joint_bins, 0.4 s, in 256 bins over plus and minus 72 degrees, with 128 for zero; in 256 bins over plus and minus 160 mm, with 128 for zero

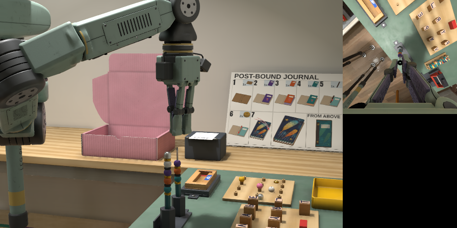R joints 63 110 -63 108 -62 107 -2, 628 -29 201, 1 0 -100, 83 -56 0, 11. Torso joints 567. Camera 898 -979 369, -28 95 -14, 96 29 0

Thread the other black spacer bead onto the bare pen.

128 127 128 129 128 128 128 16 128
